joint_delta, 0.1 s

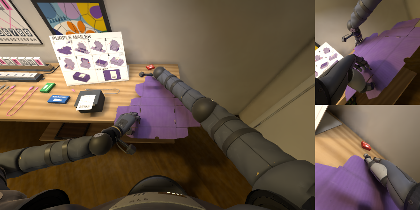R joints 63 -7 -57 32 14 -49 47, 763 0 801, 14 -1 -99, 99 -1 14, 0, tips 64 95 80, 23 80 105, 5 84 111, -14 78 105, -40 123 85. L joints 31 56 -74 136 -8 -58 70, 415 115 817, 32 -14 -94, -87 36 -34, 49, tips 15 -15 124, 21 -79 125, 4 -79 125, -12 -80 122, -27 -81 109. Torso joints 658. Base. Head 0 52. Camera 125 1 1363, 62 0 -79, 0 -100 0

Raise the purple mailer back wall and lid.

R493545432595533457551500t500500500i500500500m500500500r500500500l500500500 L516507504505529500490501t501501500i500500500m500500500r500500500l500500500 B500500500 E499500
